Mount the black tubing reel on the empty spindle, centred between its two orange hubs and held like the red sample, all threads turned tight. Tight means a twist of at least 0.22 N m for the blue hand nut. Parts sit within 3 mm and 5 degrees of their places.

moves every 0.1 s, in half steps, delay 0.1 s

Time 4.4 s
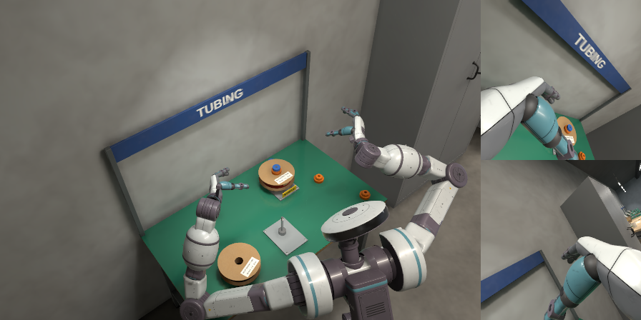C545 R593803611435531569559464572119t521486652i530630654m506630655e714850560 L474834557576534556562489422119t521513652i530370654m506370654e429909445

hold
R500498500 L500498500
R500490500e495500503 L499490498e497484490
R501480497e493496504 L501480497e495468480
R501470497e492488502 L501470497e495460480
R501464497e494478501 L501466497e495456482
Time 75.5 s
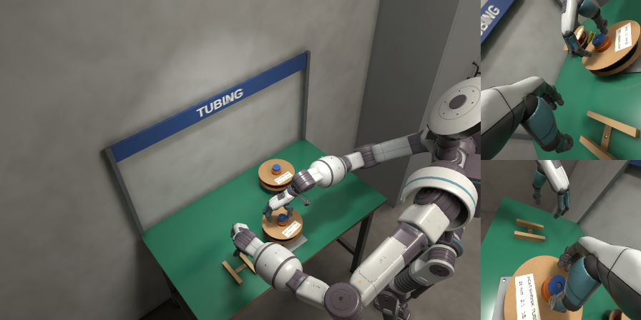C545 R523899551500600501400501494065t521512653i534598654m509598654e639869619 L472890507465593506502507400072t522488653i534396654m509396654e566821401

R485500470t502510500
R472500467
R461500477t501512499
R457500495t499513499
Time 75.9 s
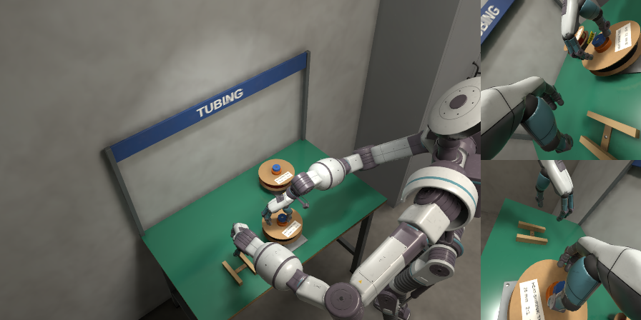C545 R520899546501600500400501494066t524511654i534598654m509598654e636869615 L472890507465593506502507400072t522488653i534396654m509396654e566821401

R457500513t496512499
R467500528t494508499e488482506
R478500540t493503499
R494502546t492498500
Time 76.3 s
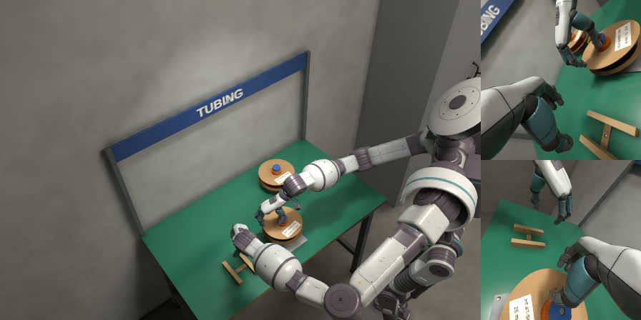C545 R512899546501600500400501494052t527525653i534598654m509598654e631866613 L471891507465593506502507400072t522488653i534396654m509396654e566821401

R510504542t492493501
R526504534t494489501
R537504524t496486501
R541504506t500484501
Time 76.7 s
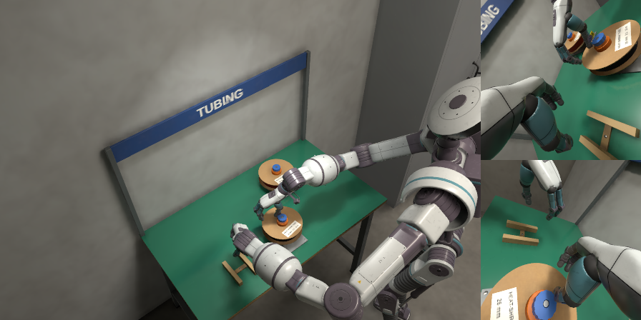C545 R514899555501600500400501494049t516528652i534598654m509598654e636866619 L471891507465593506502507400072t522488653i534396654m509396654e566821401

R542502490t503485501
R533500477t505489501
R521500471t507494501
R511502477t506499501
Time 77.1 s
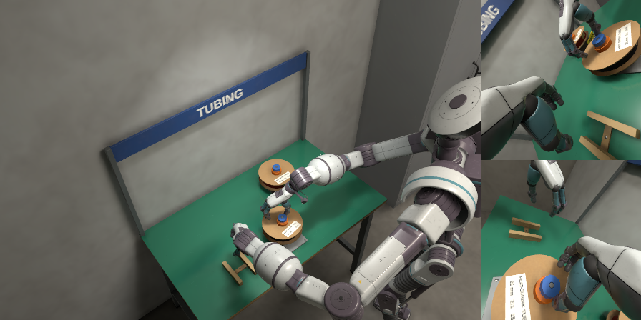C545 R521899554500600500400500494066t516512653i534598654m509598654e639869620 L472890507465593506502507400072t522488653i534396654m509396654e566821401

R504500487t505502500
Rt503504500
Rt502504500
Rt501505500
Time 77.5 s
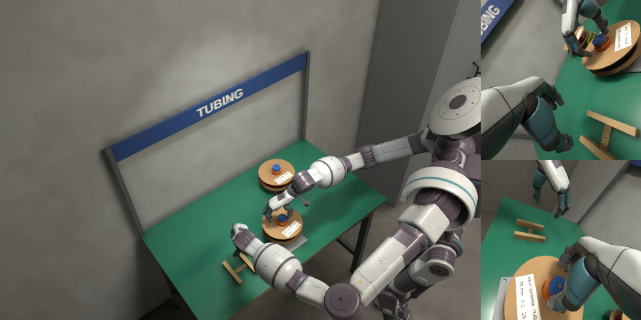C545 R522899551500600501400500494067t523510653i534598654m509598654e639870619 L472891507465593506502507400072t522488653i534396654m509396654e566821401

Rt500506500
R496500497t500507500
R492500484t500507500
R486500469t500508500e480494483
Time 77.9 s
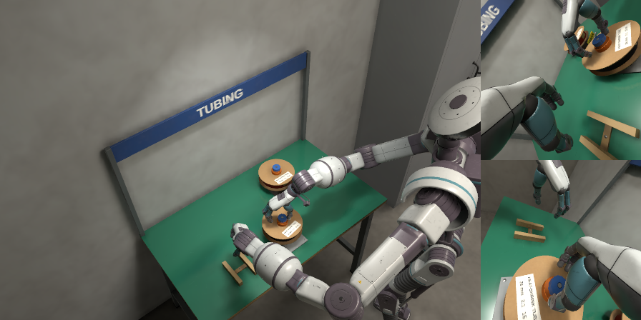C545 R522899550501600501400501494066t522511653i534598654m509598654e639870619 L472890507465593506502507400072t522488653i534396654m509396654e566821401

R475500468t501510500
R464500478t500512499
R457502495t498513499
R456502511t495513499
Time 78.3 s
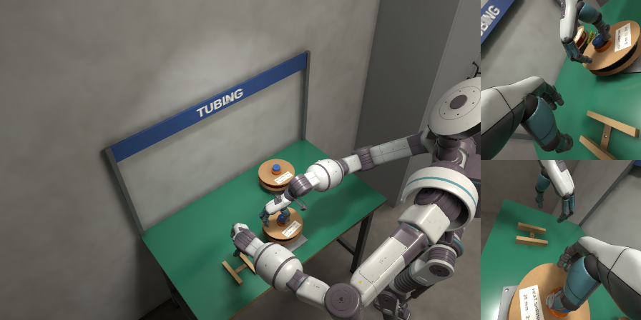C545 R516899544501600500400501494061t527516653i534598654m509598654e633868613 L472890506465593506503507400072t522488653i534396654m509396654e566821401

R465500529t493509499
R478500540t491504499
R496504545t491498500
R511504544t492493501
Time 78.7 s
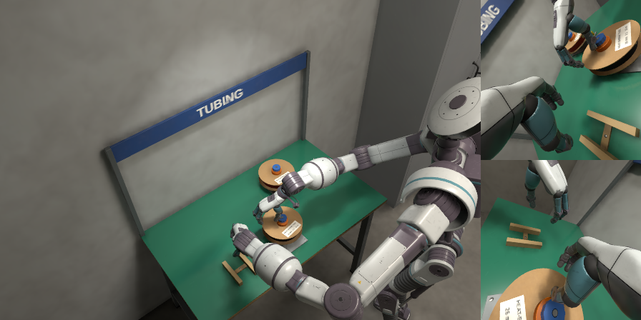C545 R511899551501600501400501494048t522529652i534598654m509598654e631865614 L471891507465593506502507400072t522488653i534396654m509396654e566821401

R526504534t495490501
R536504522t498487501
R543504505t501486501
R542502490t503487501
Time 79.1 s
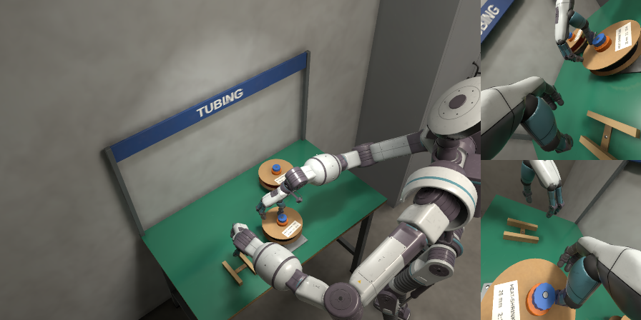C545 R517899556500600500400500494057t515520653i534598654m509598654e637867620 L472891507465593506502507400072t522488653i534396654m509396654e566821401

R534502474t505490501e513508503
R526502467t507495500
R526502476t507499500
R529502490t506502500
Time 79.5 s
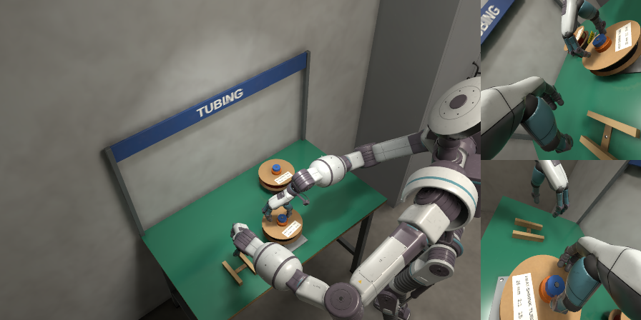C545 R523899551500600500400500493066t521511653i534598654m509598654e640869620 L472891507465593506502507400072t522488653i534396654m509396654e566821401

R521500503t502505500
R513498503500496500500t500506500
R504498500499472498500t499505500
R502500499499446498500
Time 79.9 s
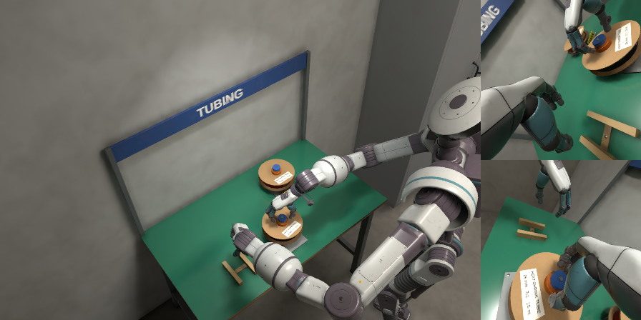C545 R527899551500600501400500490062t522516653i534598654m509598654e642870621 L472890507465593506502507400072t522488653i534396654m509396654e566821401

R498500501500426500500
R500502500499414498500
R499498503497412499500
R497498504497414499500
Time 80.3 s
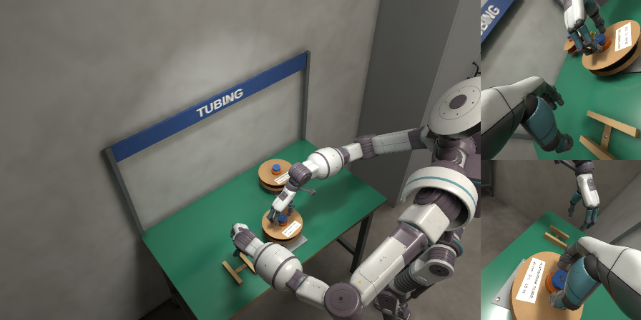C545 R527899551500600502426501433060t522517653i534598654m509598654e638859631 L472890507465593506502507400072t522488653i534396654m509396654e566821401

R498500501496414497500
R498498496496412497500e439440491
R499498498498410496500
R496496502499406498500
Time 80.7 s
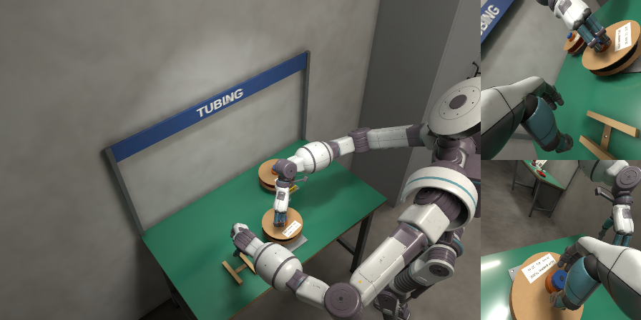C545 R527899551500600501481501402060t522517653i534598654m509598654e626848629 L472891507465593506502507400072t522488653i534396654m509396654e566821401

R499500498498402496500e423452432
R499500498499402498500
R499498498501406497500
R501498497503418496500e432436427
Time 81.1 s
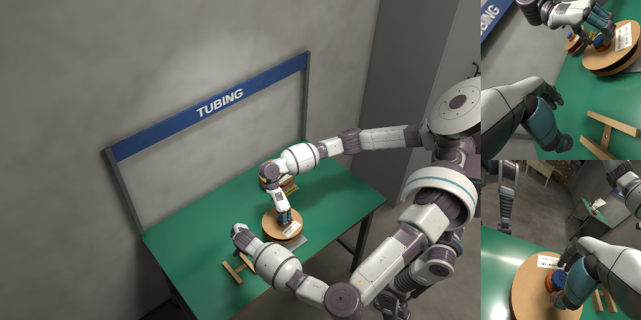C545 R527900551499600499542500409060t522517653i534598654m509598654e615841618 L472891507465593506502507400072t522488653i534396654m509396654e566821401

R498496496503438496500e443428450
R498496501502468499500e465446475
R501502502502490499500
R499500503502498499500
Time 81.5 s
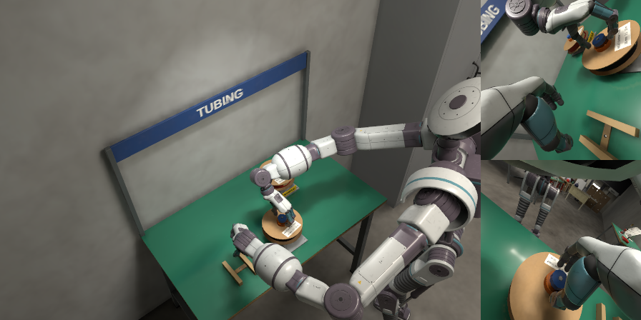C545 R527899551500600500572500430060t522517653i534598654m509598654e604829608 L472891507465593506502507400072t522488653i534396654m509396654e566821401

R500500500
hold
hold
hold
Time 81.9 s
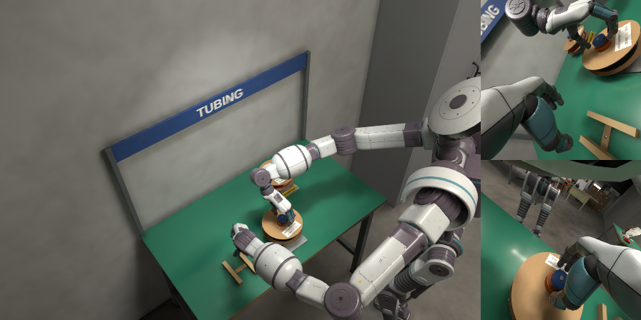C545 R526899551501600501572500431060t522517653i534598654m509598654e604829607 L472891507465593506502507400072t522488653i534396654m509396654e566821401

R502500499i500499500e499492507
R504500498t500504500i500496500m500496500e498488510
Rt500505500i500495500e499492507
R500500500i500495500m500496500
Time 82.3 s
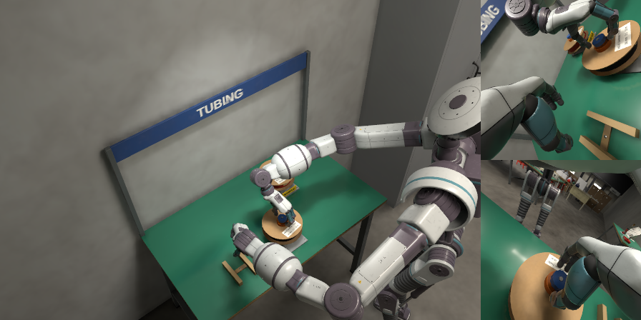C545 R527899550500600501572500431056t522519653i534595654m509595654e603828608 L472891507465593506502507400072t522488653i534396654m509396654e566821401

Rt499504500i500496500m501496500
Rt499504500i500496500m501496500
Rt500504500i500496500m500496500
Rt500504500i500496500m500496500
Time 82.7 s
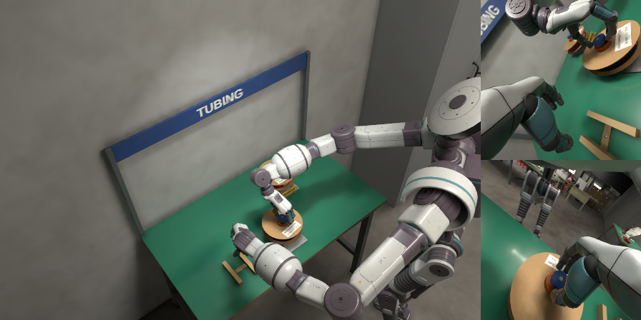C545 R527899550500600501572500431044t521525653i534589654m509590654e603827608 L472891507465593506502507400072t522488653i534396654m509396654e566821401

Rt500504500i500496500m500496500
Rt500499500i500496500m500496500
Ri500496500m500496500
Ri500496500m500496500
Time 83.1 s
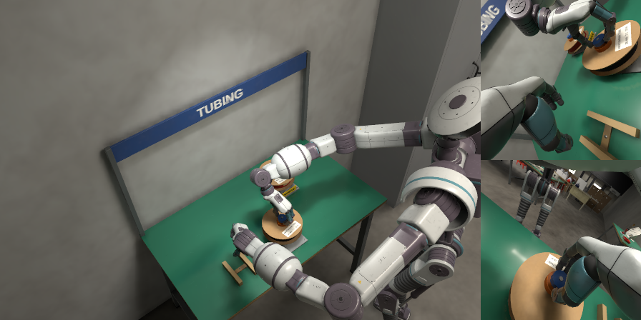C545 R527899551501600501572500431039t521525653i534585654m509585654e603827608 L472891507465593506502507400072t522488653i534396654m509396654e566821401

Ri500501500m500495500
R500500500500506500500t500504500i499499500m500499500
R500500500500530500500t501511498i499496499m500497498
R499502503500560500500t501513498i499494499m499496498
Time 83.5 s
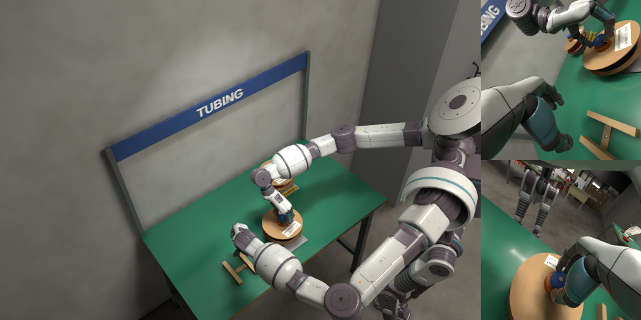C545 R527899550501600501565500424037t521526653i534584654m509583654e605828611 L472891507465593506502507400072t522488653i534396654m509396654e566821401

R501500502498584501500t501513498e556528588
R501500502499598503500t502513498i499494499m500495499
R503500501499600503500t502514497i499493498m500494498
R503500501496594502500t503515497i499492498e568516585
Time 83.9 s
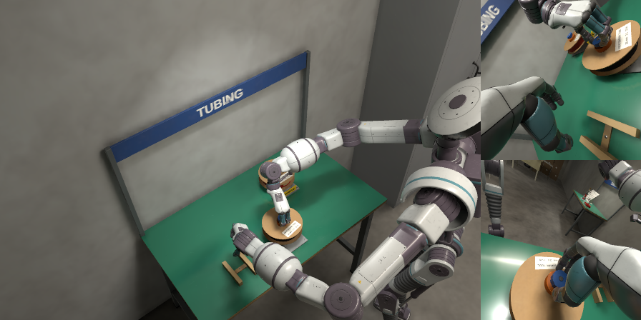C545 R527899550501600502505502400035t520528653i534584654m509583654e617834629 L472891507465593506502507400072t522488653i534396654m509396654e566821401

R503500501496584502500
R503500501496576502500
R504500500499570503500e533486548
R504500500499568503500
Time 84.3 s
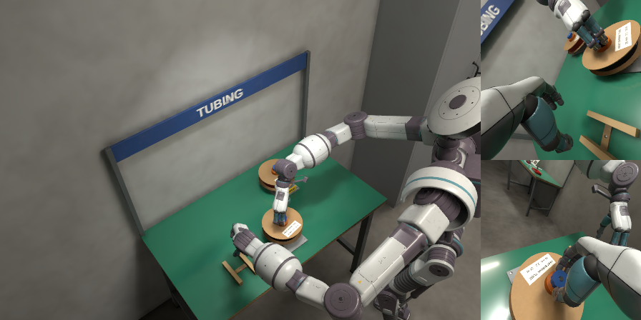C545 R527900551501600501450502414035t520528653i534584654m509583654e626833641 L472891507465593506502507400072t522488653i534396654m509396654e566821401

R504500498499568503500e521490528
R504500498498566501500
R504500498500568500500
R505500497501574502500
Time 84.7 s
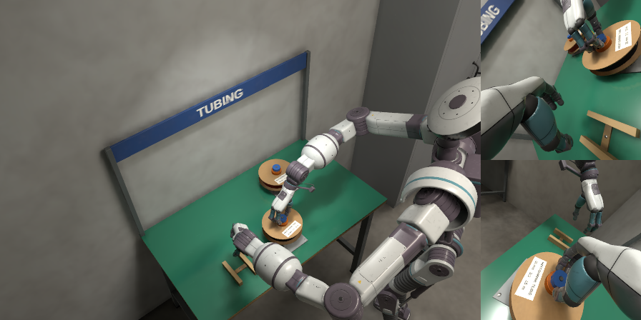C545 R527900551501600500415501448035t520529653i534584654m509583654e630834644 L472891507465593506502507400072t522488653i534396654m509396654e566821401

R504500498501578502500
R503500496503586501500
R503500496503596501500t504513498i499491498e483554439
R503500496503604501500
